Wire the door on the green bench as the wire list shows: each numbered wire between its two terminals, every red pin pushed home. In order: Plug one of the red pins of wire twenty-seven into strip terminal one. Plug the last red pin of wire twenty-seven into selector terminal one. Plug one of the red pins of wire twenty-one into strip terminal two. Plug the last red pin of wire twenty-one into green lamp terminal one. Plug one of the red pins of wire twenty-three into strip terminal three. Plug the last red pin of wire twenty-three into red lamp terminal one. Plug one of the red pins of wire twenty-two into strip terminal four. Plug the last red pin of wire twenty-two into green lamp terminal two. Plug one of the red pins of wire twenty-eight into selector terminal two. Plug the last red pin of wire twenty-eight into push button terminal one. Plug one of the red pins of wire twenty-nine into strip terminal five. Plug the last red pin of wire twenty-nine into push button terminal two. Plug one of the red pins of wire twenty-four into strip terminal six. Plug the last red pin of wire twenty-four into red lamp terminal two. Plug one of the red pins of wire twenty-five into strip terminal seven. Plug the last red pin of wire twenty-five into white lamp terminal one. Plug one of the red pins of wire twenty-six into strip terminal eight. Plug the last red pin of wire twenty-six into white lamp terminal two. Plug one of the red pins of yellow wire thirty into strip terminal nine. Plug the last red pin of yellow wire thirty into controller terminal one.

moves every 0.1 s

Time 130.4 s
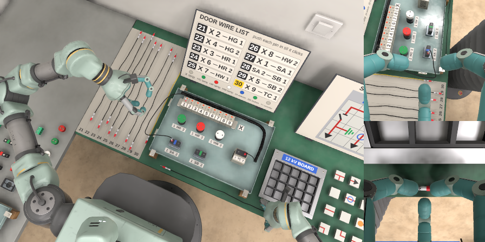C574 R581796237500600500559500420018t500483633i514508632m486509632e600703177 L469719321565571472511455412044t500530633i526485633m474485633e369706322

R499509500
hold
hold
Rt500504501i497498501m503498501
hold
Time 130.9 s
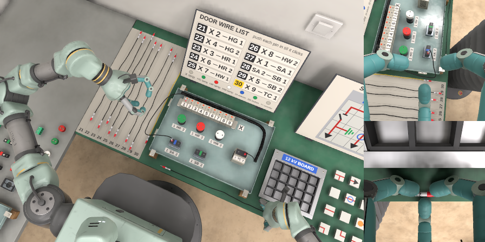C574 R581797237500600500559500420014t500485632i513508632m487508632e601704179 L469719321565571472511455412044t500530633i526485633m474485633e369706323

Rt500504501i496497501m503497501
Rt500504500i496497500m504497500
Rt500504500i496497500m504497500
Rt500504500i501500500m499500500
Rt500504500i501501500
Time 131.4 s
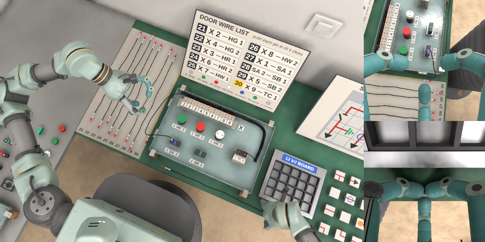C574 R581797237500600500560500420006t500491633i510505632m489506632e601704179 L469719321565571472511455412044t500530633i526485633m474485633e369706323

Rt500505500
Rt500505500
Rt500500499i497499499m503498499
R500499497t500501498i495497497m505497497
R500490498
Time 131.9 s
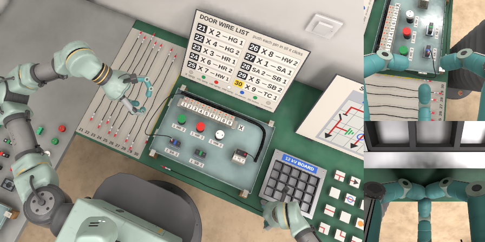C574 R581797237500600500559500420003t500493632i508504631m489507632e601704179 L469719321565571472511455412044t500530633i526485633m474485633e369706323

R500479499m505497498
R499469500
R499463499
R499454500501500499500
R500445501502500498500
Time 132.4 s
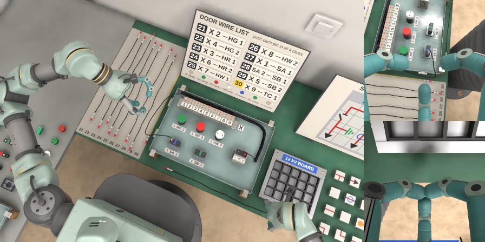C574 R581782237501600501559500420003t500493632i508503631m490506632e599702173 L469719321565571472511455412044t500530633i526485633m474485633e369706322

R501437504505499496500
R501433506508498493500
R502432508511498491500
R502432509513498490500
R503432510514498490500
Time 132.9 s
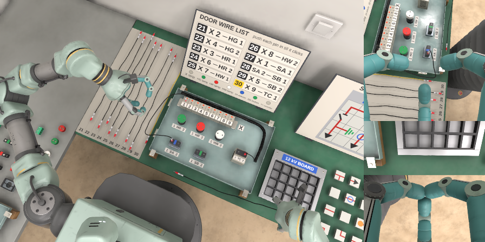C574 R582753241512598516562505422003t500493632i508503631m490506632e597700165 L469719321565571472511455412044t500530633i526485633m474485633e369706323

R503431510513498491500 L501499498t500498500i498501500m502501500
R503432510513498491500 L511499495500501499500t500501500i497502499m503501499
R503432510513498491500 L523500491500501498500t500497499i494504498m507504498e518501509
R503433510514498490500 L538500486501502497500t500499500i500501500m501500500
R503432510514498488500 L548500482501502497500i501499501
